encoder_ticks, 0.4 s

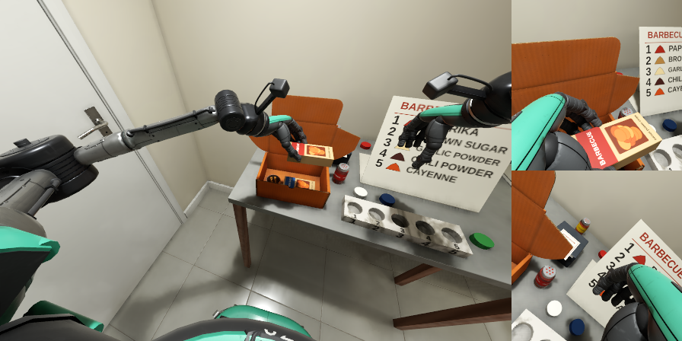R joints 78 66 -59 115 -115 82 -135, 504 -256 258, 0 0 -100, 100 -1 0, 65, tips 15 6 124, 21 87 126, 4 86 125, -12 87 122, -27 89 109. L joints 73 49 -69 115 64 -48 74, 494 -1 230, -6 -66 -75, -99 12 -2, 49, tips 15 -15 124, 21 -80 125, 4 -79 125, -13 -77 122, -28 -75 109. Torso joints 316. Base. Head 14 41. Camera 106 20 515, 69 18 -70, 24 -97 -1
2930,2803,1375,3356,735,2978,517,65,15,6,124,21,87,126,4,86,125,-12,87,122,-27,89,109,2873,2608,1263,3357,2771,1501,2893,49,15,-15,124,21,-80,125,4,-79,125,-13,-77,122,-28,-75,109,316,0,0,2048,2208,2519

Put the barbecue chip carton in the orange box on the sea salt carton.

2909,2808,1428,3379,731,3000,516,65,15,7,124,21,86,126,4,86,125,-12,87,122,-27,89,109,2791,2586,1379,3379,2742,1437,2867,34,16,-33,121,20,-67,124,4,-73,124,-13,-75,122,-28,-76,109,272,0,0,2048,2207,2518
